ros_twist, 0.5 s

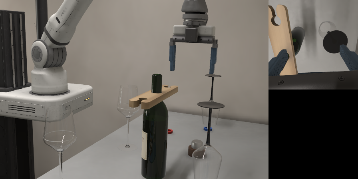R 667 -173 1134, -1 0 -100, 100 -5 -1, 104. Base. Camera 802 -1058 1241, -32 93 -19, 94 34 2

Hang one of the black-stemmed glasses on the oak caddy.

twist: {linear: {x: 0.112, y: -0.036, z: -0.109}, angular: {x: -0.01, y: 0.00, z: 0.06}}
gripper: {position: 0.104}
cmd_vel: {linear: {x: 0.000, y: 0.000}, angular: {z: 0.000}}
